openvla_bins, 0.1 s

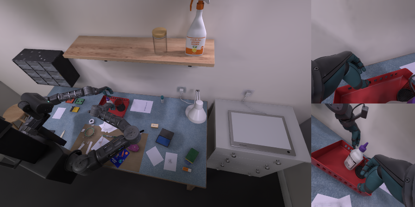R -395 67 1312, 17 53 83, 23 -84 49, 28, tips 15 25 124, 21 68 126, 4 68 125, -12 69 122. L -438 -88 1466, 59 55 59, -23 82 -53, 29, tips 15 -25 125, 21 -69 125, 4 -69 125, -12 -69 122. Base. Camera 1181, -10 -57 -82

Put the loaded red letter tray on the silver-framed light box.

129 133 135 128 128 128 75 128 128 128 128 128 128 128 128 128 128 128 128 129 131 131 128 128 128 76 128 128 128 128 128 128 128 128 128 128 128 128 128 128 128
